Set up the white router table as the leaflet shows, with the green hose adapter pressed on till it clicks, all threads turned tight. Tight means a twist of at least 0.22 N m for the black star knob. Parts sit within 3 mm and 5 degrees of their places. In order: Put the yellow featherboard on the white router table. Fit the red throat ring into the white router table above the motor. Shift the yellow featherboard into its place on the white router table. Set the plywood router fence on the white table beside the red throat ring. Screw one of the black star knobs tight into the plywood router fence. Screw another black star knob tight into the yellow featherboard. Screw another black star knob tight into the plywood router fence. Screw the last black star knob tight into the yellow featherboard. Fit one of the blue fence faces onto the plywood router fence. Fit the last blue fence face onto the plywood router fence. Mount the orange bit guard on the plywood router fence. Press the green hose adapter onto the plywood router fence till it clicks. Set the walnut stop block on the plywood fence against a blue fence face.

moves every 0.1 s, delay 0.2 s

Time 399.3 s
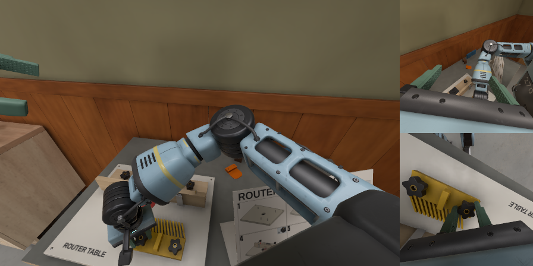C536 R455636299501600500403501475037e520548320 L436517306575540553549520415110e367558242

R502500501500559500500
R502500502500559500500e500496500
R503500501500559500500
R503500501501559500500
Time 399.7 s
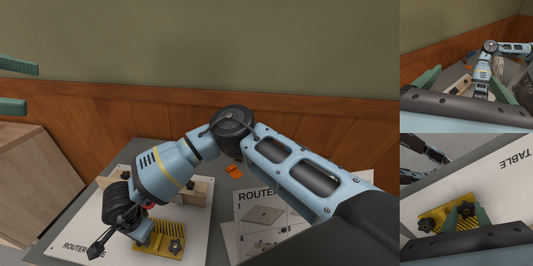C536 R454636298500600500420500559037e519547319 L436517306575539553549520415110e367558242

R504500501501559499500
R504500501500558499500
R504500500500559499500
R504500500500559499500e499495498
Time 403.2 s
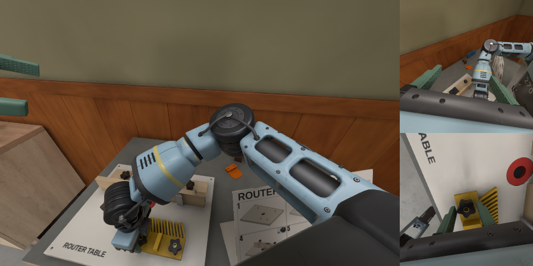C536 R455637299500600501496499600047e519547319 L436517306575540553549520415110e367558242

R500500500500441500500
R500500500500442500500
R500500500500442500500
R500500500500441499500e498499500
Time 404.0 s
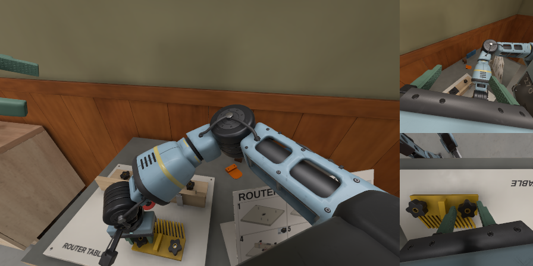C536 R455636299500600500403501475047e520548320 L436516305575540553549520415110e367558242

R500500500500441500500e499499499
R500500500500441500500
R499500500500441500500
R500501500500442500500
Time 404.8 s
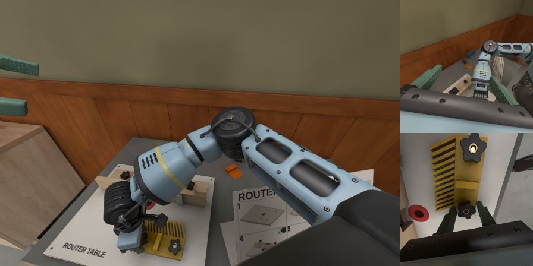C536 R455637299500600500516500401047e520549320 L436517306575540553549520415110e367558242

R500500500500525500487
R500500500500550500500e498496499
R500500500500559500500
R500500500500559500500
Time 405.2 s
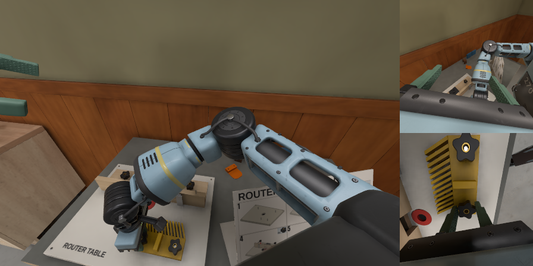C536 R455637299500600500480500402038e520549320 L436517306575540553549520415110e367558242

R500500500500559500500
R500500500500559500495
R501500501500559500500
R501500501500558500500e499496500
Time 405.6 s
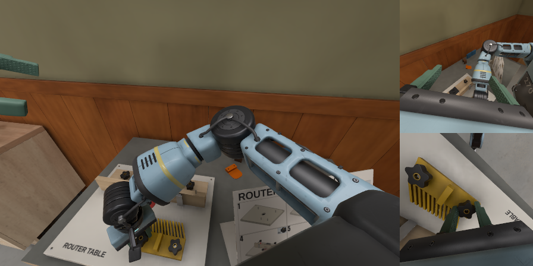C536 R455637299500600500411501454037e520549320 L436517306575540553549520415110e367558242

R501500501500559500500
R502500501500560500500
R502500501500560500500
R503500501500559500500
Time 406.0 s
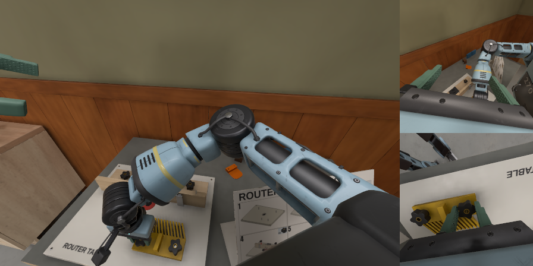C536 R455636298500600500408500540037e520548319 L437516305575539553549520415110e368558242

R503500501500559500500
R503500501500559500500e500495499
R504500500500559500500
R504500500500559499500
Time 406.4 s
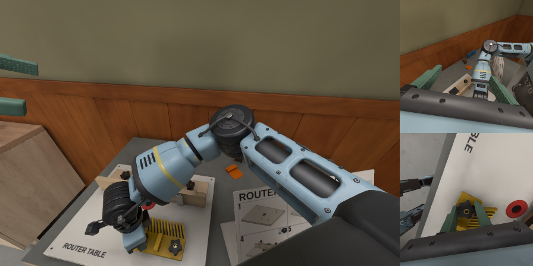C536 R454637299500600500473500596037e520547319 L437517305575539553549520415110e368558242

R504500500500559499500
R504500499500559499500
R504500499499559499500
R504500498499559499500e499496499
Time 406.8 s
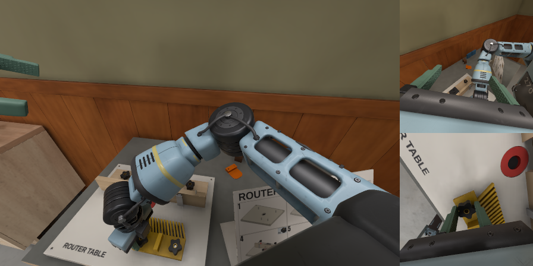C536 R454637299500600501558499582037e519546319 L436517306575539553549520415110e368558242

R504500498499559500500e498495499
R503500498499560500500
R503500498499559500500
R503500498499558500500
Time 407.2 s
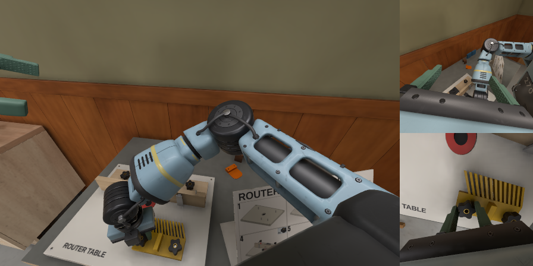C536 R454637299500600501600500506037e518545318 L436517306575540553549520415110e367558242

R502500498499559500500
R502500498500554500500
R502500498500535500500
hold
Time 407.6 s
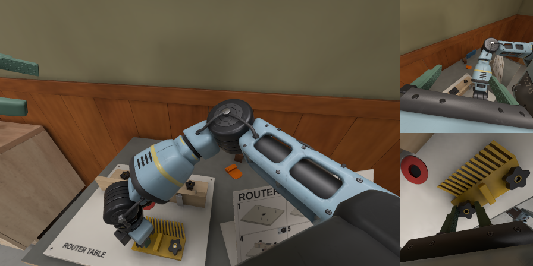C536 R455637299500600501569500428037e518544318 L436517306575540553549520415110e367558242

hold
hold
R500500500500500500500
hold
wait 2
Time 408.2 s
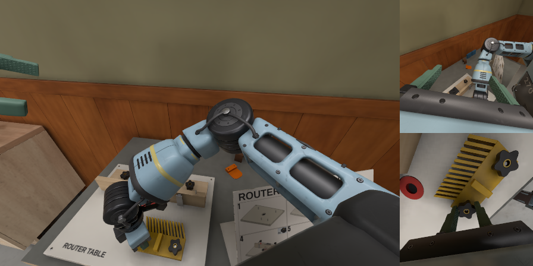C536 R455637299501600501561500421037e518544318 L436517306575540553549520415110e367558242

R501500499500477500510
R501500498500454500500
R501500499500445500500
R500500500500443500500
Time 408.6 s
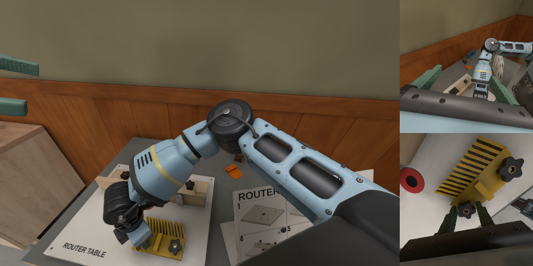C536 R455637299500600501584500445047e518545319 L436517306575540553549520415110e367558242

R500500500500441500500
R500500500500441500500
R500500500500442500500e500500500
R500500500500441500500
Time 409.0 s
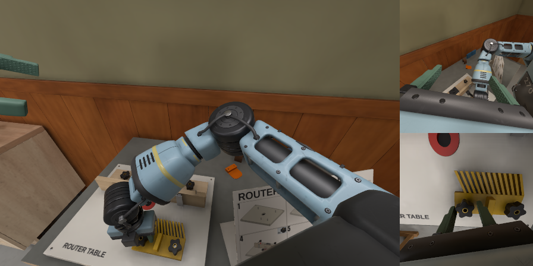C536 R455637299500600501596500529047e519547319 L436517306575540553549520415110e367558242

R499500500500441500500
R500500500500441500500
R500500501500441500500
R500500500500442500500e500500500
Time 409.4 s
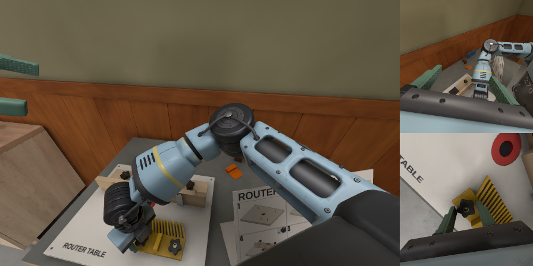C536 R455637299500600501537499593047e519547319 L436517306575540553549520415110e367558242

R500500499500442500500
R500500499500441500500
R500500500500441500500
R500500500500442500500
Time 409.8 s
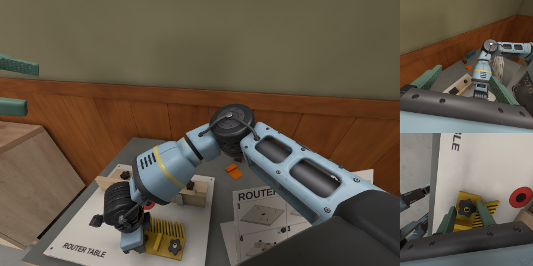C536 R455637299500600501451500587047e520548320 L436517306575540553549520415110e367558242

R500500500500442500500e499499500
R500500500500441500500
R500500500500441500500
R500500500500441500500
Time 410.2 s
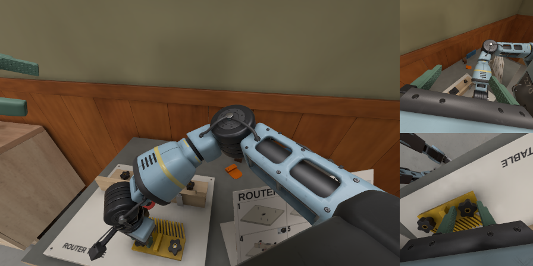C536 R455637299500600500402500518047e520548320 L436517305575540553549520415110e367558242

R500500500500441500500
R500500500501441500500e499499499
R500500500501441500500
R499500500500441500500
